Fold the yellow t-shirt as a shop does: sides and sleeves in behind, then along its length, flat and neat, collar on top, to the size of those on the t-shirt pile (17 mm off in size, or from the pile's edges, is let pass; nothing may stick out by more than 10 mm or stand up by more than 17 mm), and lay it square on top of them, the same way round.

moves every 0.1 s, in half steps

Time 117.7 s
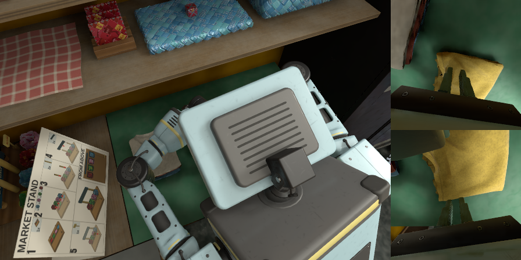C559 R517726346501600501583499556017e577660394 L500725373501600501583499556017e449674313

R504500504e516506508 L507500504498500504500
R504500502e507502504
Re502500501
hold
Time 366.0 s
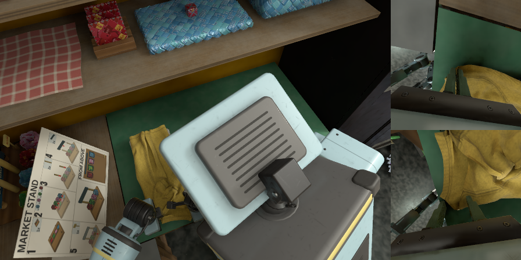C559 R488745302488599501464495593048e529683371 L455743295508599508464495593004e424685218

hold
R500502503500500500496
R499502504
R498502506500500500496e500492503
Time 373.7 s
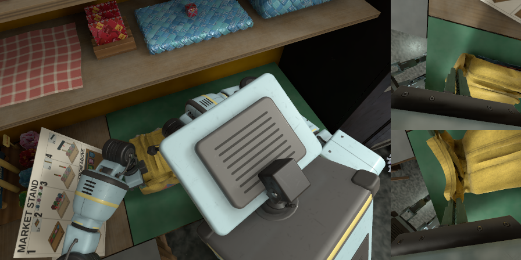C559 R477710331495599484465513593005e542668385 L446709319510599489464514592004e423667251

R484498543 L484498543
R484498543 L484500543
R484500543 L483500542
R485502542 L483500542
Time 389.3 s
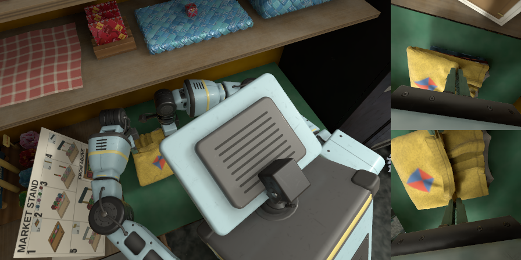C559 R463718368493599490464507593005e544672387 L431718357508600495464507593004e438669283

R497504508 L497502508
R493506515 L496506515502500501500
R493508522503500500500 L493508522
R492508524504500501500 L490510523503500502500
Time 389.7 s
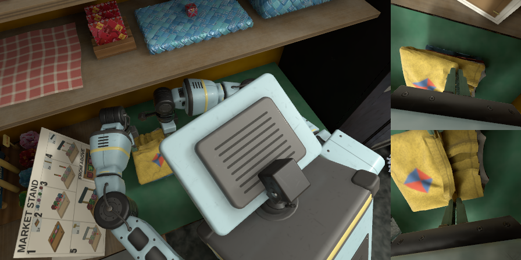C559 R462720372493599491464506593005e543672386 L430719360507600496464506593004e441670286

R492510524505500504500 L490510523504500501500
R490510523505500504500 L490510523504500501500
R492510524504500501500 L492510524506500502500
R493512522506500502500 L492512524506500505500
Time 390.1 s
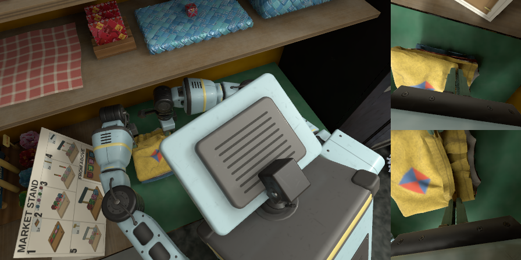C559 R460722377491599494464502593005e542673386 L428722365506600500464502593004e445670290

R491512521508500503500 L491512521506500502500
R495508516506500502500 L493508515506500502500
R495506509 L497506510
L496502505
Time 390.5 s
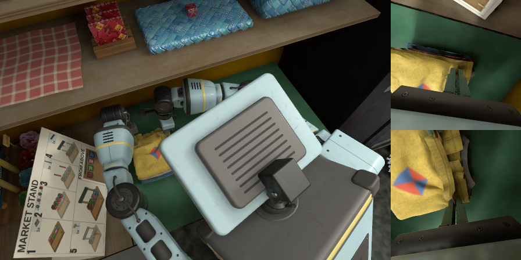C559 R459724380490599497464499593005e542673386 L427723368505600503464499593004e447671292

hold
hold
hold
hold
R498500506503500500521 L499502504502500501521
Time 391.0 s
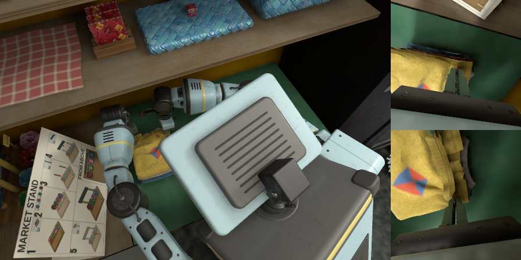C559 R458724380489599498464498593006e542673385 L427723369504600503464498593004e447671293

R497500510504500501500e500490500 L495502509504500501500
R495502514508500503500 L495502514508500503500
R494500518509500505500 L494500518509500505500
R493500519512500504500 L493500519512500504500
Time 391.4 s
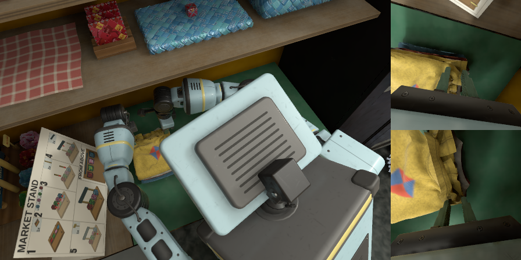C559 R457724383487599504464492593026e542672386 L426723372502600509464492593025e447671293

R493500519512500504500 L493500519512500504500
R493500515510500503500 L493500515509500505500
R496498512508500503500 L496500512508500503500
hold
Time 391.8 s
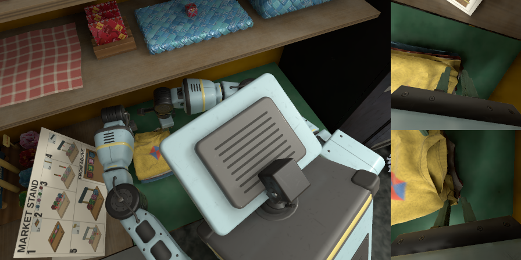C559 R456724387485598511465485592026e542671386 L424723375499599516464485592025e446672292

L499500502
hold
hold
R498502503502500501500 L499500504502500501500
R495502509 L497500510504500501500
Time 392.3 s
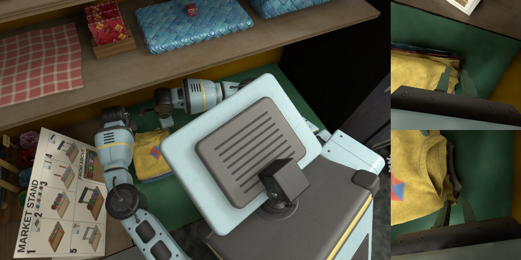C559 R456724387484598511465484592026e542671386 L424723376499599517464484592025e446672292

R493502519504500501500 L493498515508500503500
R488502526506500502500 L490496523514500505500
R486500532508500503500 L488496529518500506500
R485498536510500503500 L488494529519500507500
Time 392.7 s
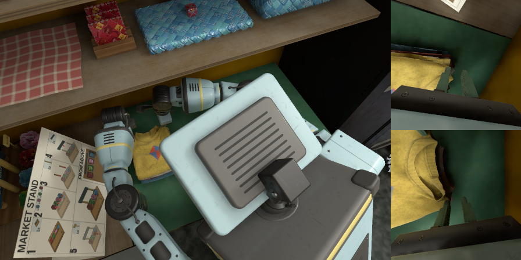C559 R453724393483597516465479591026e541671385 L422723381495596527465473590025e446672292

R489492527 L493486519514500505500
R495486514504500501500 L497480508508500503500
R500474503 L500472500
R502464497 L499468494
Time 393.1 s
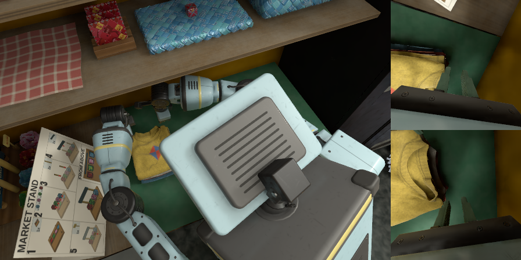C559 R452720396482597519465476591026e540670384 L421718382493594532466467588025e444671290

R504464495 L501470493
R505472491 L503478490498500499500
R507478488497500500500 L504482485497500498500
R508478483e508482506 L505482481494500498500
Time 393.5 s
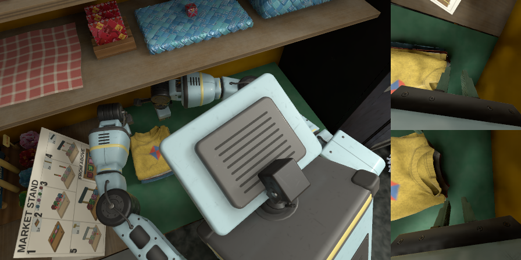C559 R453714393482597518465477591026e541667384 L422713380494595531466469589025e442668288

R510480477496500499500 L507484478494500498500
R512484474494500498500 L510486475492500497500
R515486471494500498500 L509488469491500495500
R517488465494500498500 L512488469491500495500
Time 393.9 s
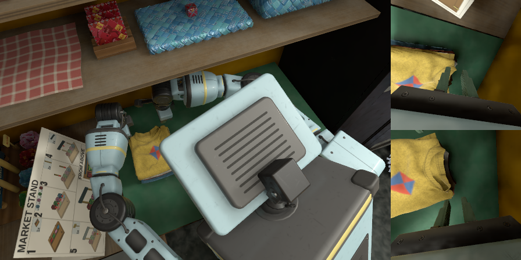C559 R456710387483597514465480592026e543664386 L424710374496597525465475590025e440666285

R518490463492500497500 L511492466490500497500
R517492465492500497500 L511494466490500497500
R512498471495500496500 L508498473491500495500
R509500482497500498500 L505500484
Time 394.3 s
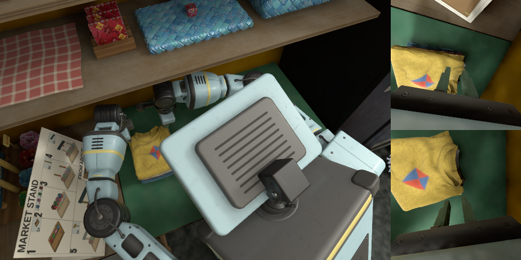C559 R460709380485598510464485592026e544664387 L426709367498598519464482592025e437665281

hold
R501500498 L500500497
hold
hold
R497502498498500499496 L501500498498500499515
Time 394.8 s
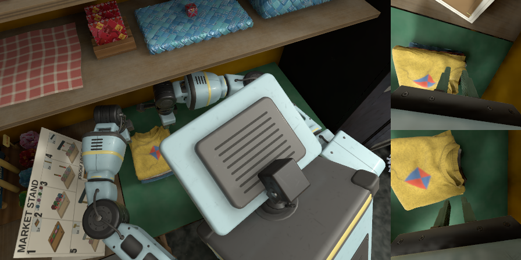C559 R460709380485598510464486592026e545664387 L426709366499598518464482592025e436665280

R495506494 L503500492
R493512489498500499496 L505500486497500500500
R491516485498500496496 L509502479
R487522480496502495496 L514502473494500501500
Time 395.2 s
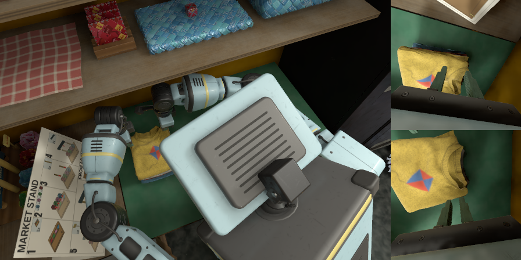C559 R459711378487599508464488593018e542665385 L427709364499599517464484592040e435665278

R483528479496502495496 L516504467
R484534485496500495496 L517506465496500499500
R485538491496500495496 L518508463493500499500
R485540496498500496497e485512483 L520508465491500498500
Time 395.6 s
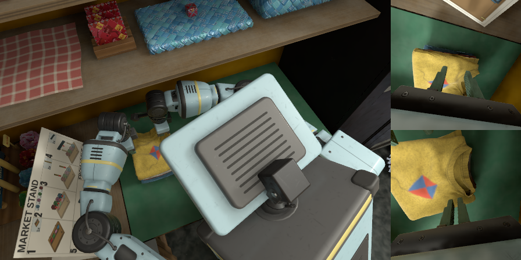C559 R455718374491599505464492593010e537669381 L431710356499599513464488593040e432666272

R489538501500500497497 L518510466493500499500
R491524508 L516512467493500499500
R493512515 L517512468493500499500
R493504522 L518514466491500498500e492498481
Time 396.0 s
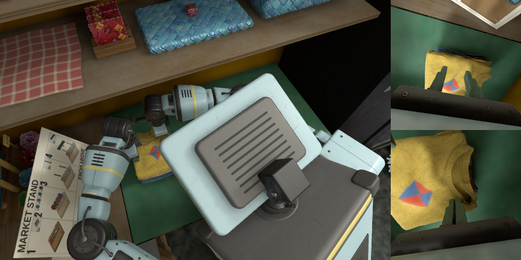C559 R453724376493600505464493593003e535671379 L435712349499600507464493593040e429667268

R494504528 L520520465491500498500
R492504529 L519524469491500498500
R492502529 L516530472491500498500
R495500526 L511530483
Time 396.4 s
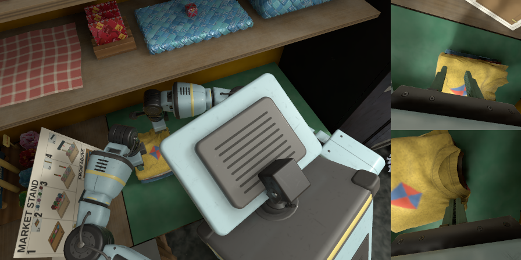C559 R451725382492600505464493593003e533671377 L439718342500600501464499593040e428668265

R496500525 L505530491
R495502519502500501500 L502528497
R496502515 L500524500
R499500512503500500500 L500516500
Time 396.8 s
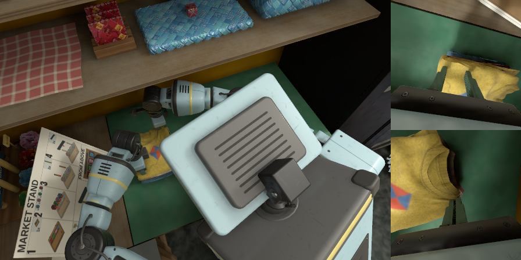C559 R450725386492600505464492593003e532671376 L440724340500600500464500593040e427671264

R498500509 L500510500
hold
L500502500
hold
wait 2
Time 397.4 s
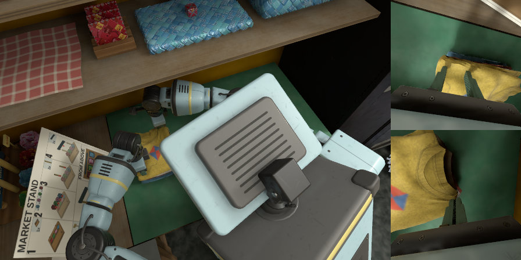C559 R450725387492599506464491593003e532671375 L440725340500600500464500593040e427672264

R500504500 L500504500
R500506500 L500506500
R500506500
hold
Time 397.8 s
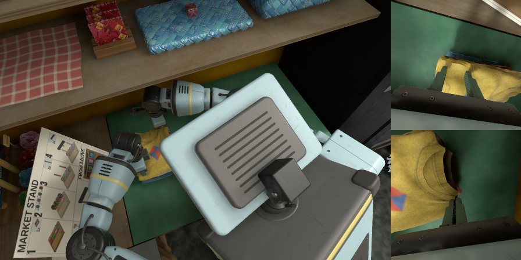C559 R450726387492599506464491593003e532672375 L440726340500600500464500593040e427672264

hold
hold
L500504500
hold
L500504500
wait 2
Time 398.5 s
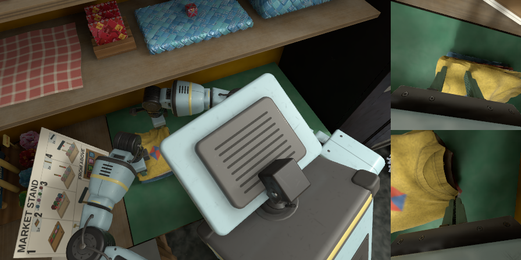C559 R450726387492599506464491593003e532672375 L440726340500600500464500593040e427672264

hold
L500502500
L500504500
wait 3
L500504500
L500506500
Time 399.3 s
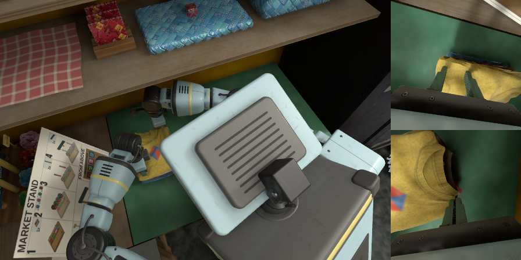C559 R450726387492599506464491593003e532672375 L440727340500600500464500593040e427672264

hold
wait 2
L500506500
L500508500
hold
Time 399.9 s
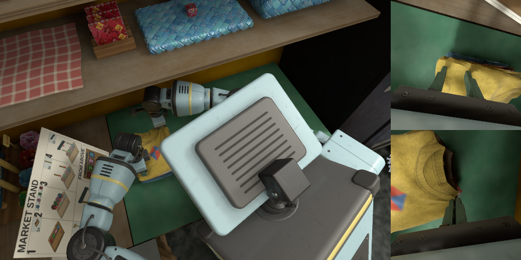C559 R450726387492599506464491593003e532672375 L440727340500600500464500593040e427673264

hold
R499494502500500500537 L500504500
R499486502502500501500 L500500500
R500474503 L500496500
R503468502502500501500 L500490500
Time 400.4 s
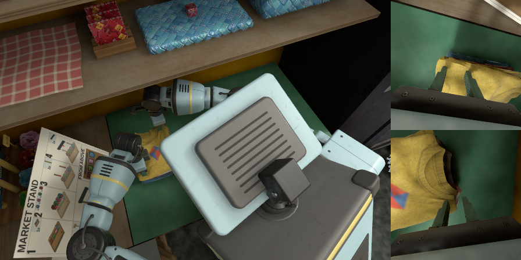C559 R450723388492599507464490593037e532670376 L440727340500600500464500593040e427672264

R509466492 L500484500
R516468479 L500480500
R524472466497500500500 L498478499
R533478454494500501500e530486530 L497478500
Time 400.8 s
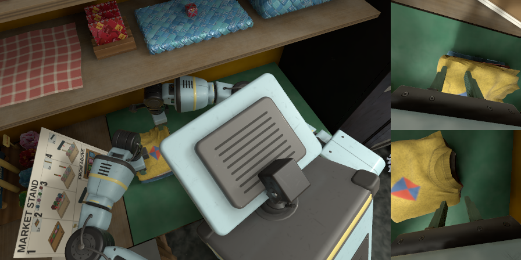C559 R453716383491599507464490593040e536667380 L440723340500600500464500593040e427671264

R535484448 L499480502
R533490444496500499500 L499480502
R529496446494500498500 L496482502
R525500448494500498500 L493482502500500497500
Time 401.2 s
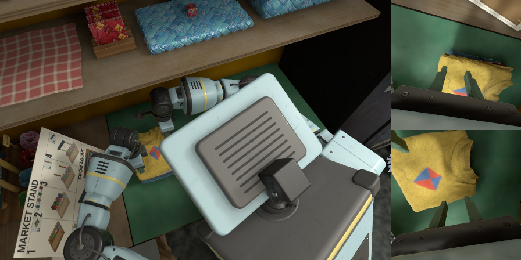C559 R461713372491600504464493593040e542666385 L439718341500600500464500593040e427669264

R524502450494500498500 L490484503
R524500450492500497500 L486484505501500498500
R520500455 L488486506502500497500
R515502464494500498500e503494502 L489488504
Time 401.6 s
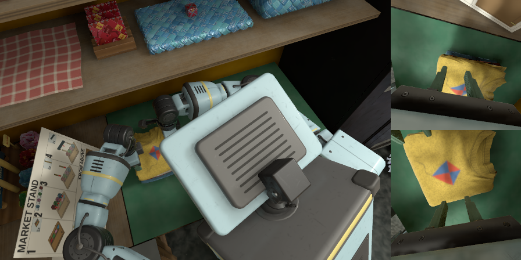C559 R466713361492600500465497593040e543668386 L437715342502600501464500593040e428667264

R510502475e502496501 L493492502
R505500486 L496496502
R503500492 L498498503
hold
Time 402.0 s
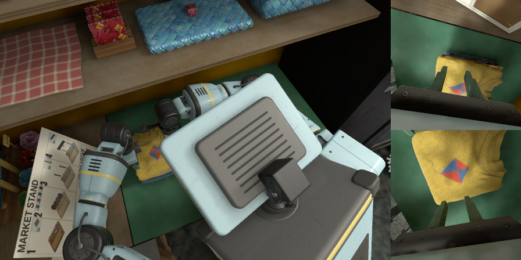C559 R467713357493600498465499594040e543667387 L436714342503600501464500593040e428667265

L500500500
hold
L500500500500500497500
R498502496 L499500507
R499504492 L498502516
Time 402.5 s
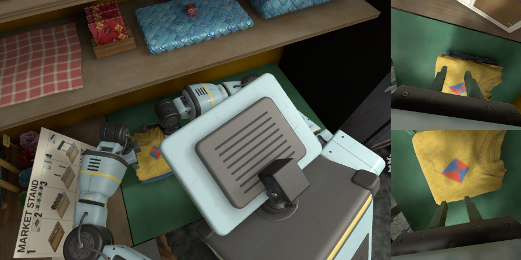C559 R467713357493600498465500594040e543667386 L435713343504600501464500593040e428667265

R500510487 L496506528501500498500
R499516482 L496508538
R497518480 L495510539501500498500
R498518483 L495514536501500498500
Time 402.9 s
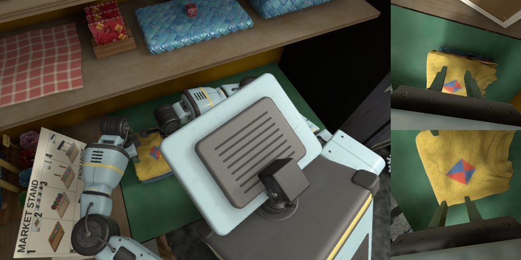C559 R467716353493600498465500594040e542669385 L435715350505600502464500593040e431668272

R500518487 L496518532501500498500
R500520490 L498520526501500498500
R501522496 L498520519
R500522497 L497522513
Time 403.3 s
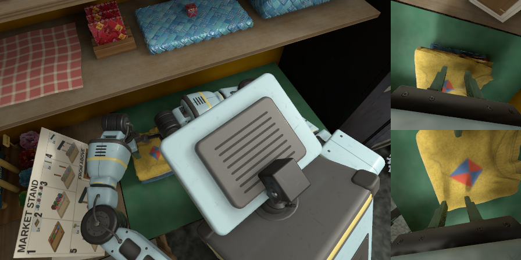C559 R467721351493600498464500593040e541671385 L434719356506600502464500593040e435670278

R500522500 L500526510
R500522500 L499530507
R500518500 L498526503
R500512500 L499516502
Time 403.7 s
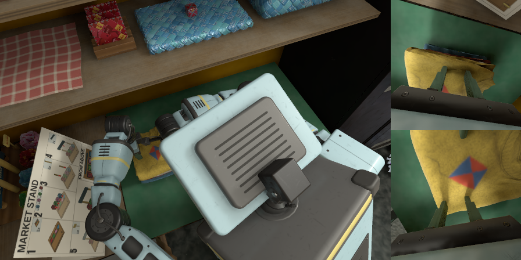C559 R467725351493600498465500594040e542674385 L434725357506600502464500593040e436673279

R500506500 L500508500
hold
hold
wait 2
R500502500 L500502500
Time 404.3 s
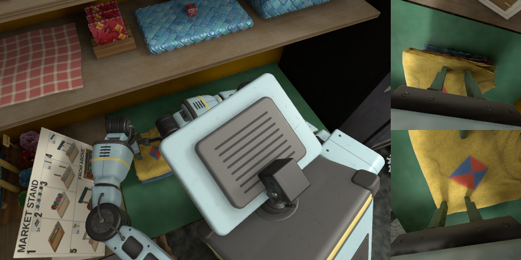C559 R467726351493600498465500594040e542674385 L434726357506600502464500593040e435673279

R500504500 L500504500
R500504500
hold
R500502500 L500502500
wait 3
R500502500 L500502500
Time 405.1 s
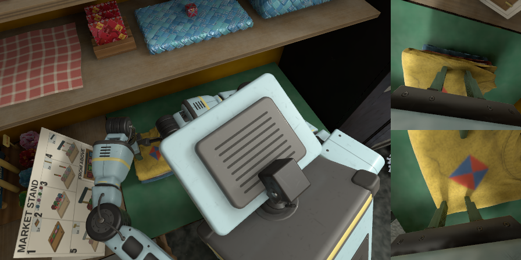C559 R467727351493600498465500594040e542675385 L434726357506600502464500593040e436673279

R500506500 L500504500
hold
L500504500
hold
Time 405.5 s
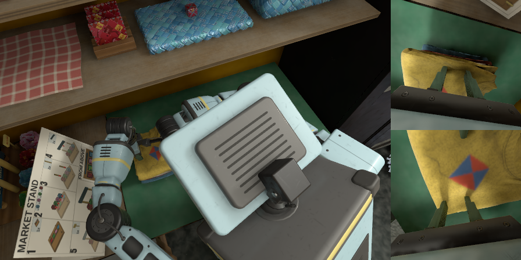C559 R467727351493600498465500594040e542675385 L434727357506600502464500593040e436674279

hold
R500504500 L500504500
L500506500
R500504500
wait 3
R500506500
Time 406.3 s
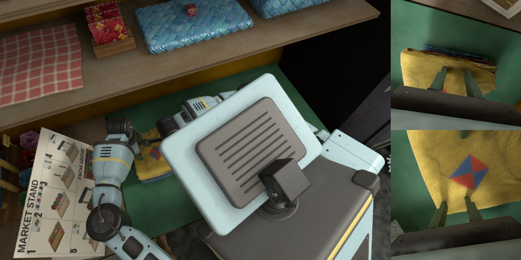C559 R467728351493600498465500594040e542675385 L434727358506600502464500593040e436674279

R500508500
hold
hold
R500498500 L500498500
R500490500 L499490502
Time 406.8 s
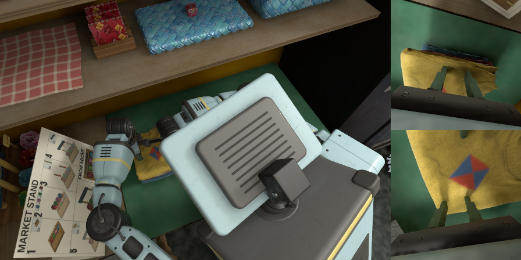C559 R467728351493600498465500593040e542675385 L434727357506600502464500593040e436674279

R498478499 L498476503501500498500
R496466499e498476499 L498468503
R496466499499500502500 L498472506501500498500
R494476498 L496482512502500497500
